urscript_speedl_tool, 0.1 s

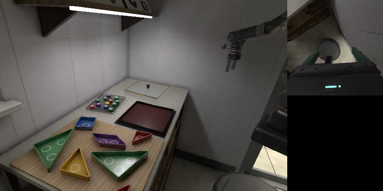R 655 291 1168, 0 100 0, 71 0 71, 110. Base. Camera 548, 2 42 91, 100 -6 0

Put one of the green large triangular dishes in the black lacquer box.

speedl(in_tool([-0.001, -0.009, -0.002, 0.00, 0.00, 0.00]), a=5)
rq_move(0)
set_base([0.063, 0.124, 0.00])
